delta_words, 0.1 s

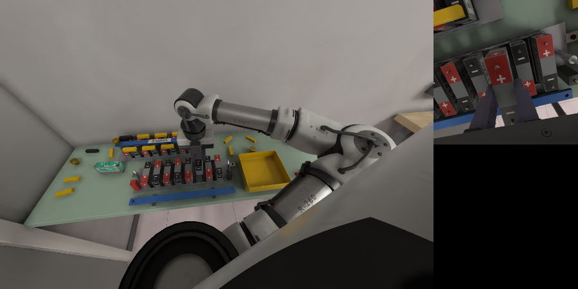R -67 433 321, 0 100 0, 100 0 7, 24. Base. Head -28 48. Camera 543, 0 75 66, 100 0 0

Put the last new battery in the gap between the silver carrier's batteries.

R left 7 down 21 near 4 ccw 3 close 23 B500500500
